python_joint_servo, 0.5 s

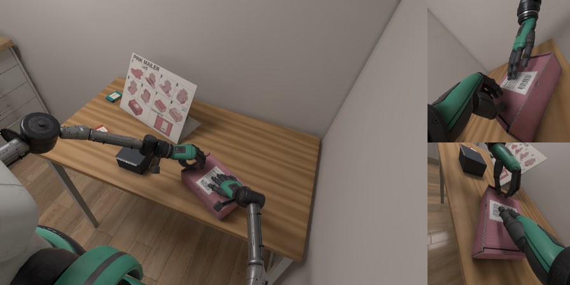R joints 29 61 -36 91 87 -53 -33, 493 -295 65, -1 7 -100, 73 68 4, 29, tips 56 104 74, 27 143 97, -1 152 103, -17 144 99, -40 123 85. L joints 87 7 -121 62 25 8 73, 575 -145 97, 21 -38 -90, -43 79 -43, 16, tips 16 -34 123, 21 -65 125, 4 -64 125, -12 -65 122, -28 -67 109. Torso joints 357. Base. Camera 7 -389 937, 64 20 -74, 37 -93 6
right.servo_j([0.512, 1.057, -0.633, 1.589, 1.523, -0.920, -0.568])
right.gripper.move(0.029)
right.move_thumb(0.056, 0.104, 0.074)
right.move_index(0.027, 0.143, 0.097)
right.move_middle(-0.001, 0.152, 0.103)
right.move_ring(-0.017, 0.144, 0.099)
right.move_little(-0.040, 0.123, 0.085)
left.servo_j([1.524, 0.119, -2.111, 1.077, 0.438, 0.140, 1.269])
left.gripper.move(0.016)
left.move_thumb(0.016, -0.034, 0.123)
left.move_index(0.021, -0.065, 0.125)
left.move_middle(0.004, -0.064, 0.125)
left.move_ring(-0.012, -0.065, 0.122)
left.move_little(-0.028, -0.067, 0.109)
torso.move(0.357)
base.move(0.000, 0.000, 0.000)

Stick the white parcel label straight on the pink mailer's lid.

right.servo_j([0.440, 1.163, -0.669, 1.766, 1.483, -0.854, -0.440])
right.gripper.move(0.014)
right.move_middle(0.005, 0.141, 0.113)
right.move_ring(-0.018, 0.145, 0.098)
left.servo_j([1.497, 0.105, -2.109, 1.044, 0.432, 0.148, 1.259])
left.gripper.move(0.039)
left.move_thumb(0.013, -0.010, 0.126)
torso.move(0.356)
